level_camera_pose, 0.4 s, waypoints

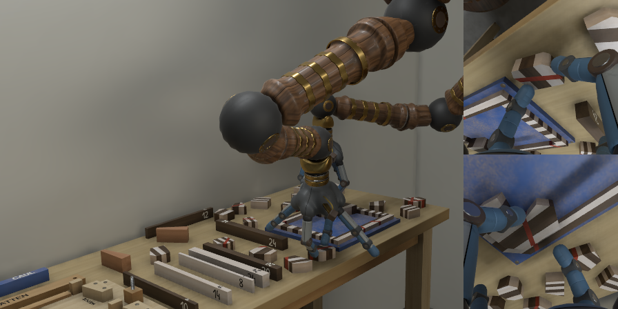R 260 519 1775, -1 100 0, -78 0 62, 57, tips 0 -39 179, 136 0 165, 0 38 179, -137 0 165. L 204 552 1447, 6 98 20, -56 20 -80, 38, tips 0 31 179, 146 0 158, 0 -26 180, -146 0 158. Base. Camera 590, -1 21 98, 100 4 0
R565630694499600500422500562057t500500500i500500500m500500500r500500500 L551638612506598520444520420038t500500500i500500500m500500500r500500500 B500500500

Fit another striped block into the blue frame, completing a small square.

R572623715500600500405500532058i509500493r491500493 L552627616504598520450520415021t500487494i494500504m500519490r505500505
